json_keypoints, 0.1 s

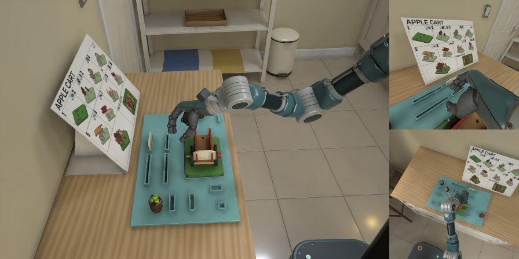R 659 -136 117, 44 30 -85, 63 -78 5, 30, tips 15 24 124, 24 69 125, 6 70 126, -10 40 66, -21 39 60. Base. Camera 599 548 750, 1 -74 -67, -100 0 -2
{"arm": {"points": [606.3, -172.1, 218.7, 643.5, -116.8, 115.8, 675.1, -155.8, 118.5], "thumb": [15.0, 24.3, 124.2], "index": [23.9, 69.5, 125.5], "middle": [6.5, 69.8, 125.8], "ring": [-9.8, 40.3, 66.2], "little": [-21.4, 38.8, 59.6]}, "base": [0.0, 0.0, 0.000]}

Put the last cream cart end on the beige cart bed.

{"arm": {"points": [629.1, -193.5, 213.2, 655.7, -131.4, 110.8, 693.7, -165.1, 112.9], "thumb": [15.0, 24.4, 124.2], "ring": [-9.8, 40.4, 66.2], "little": [-21.4, 39.2, 59.4]}}
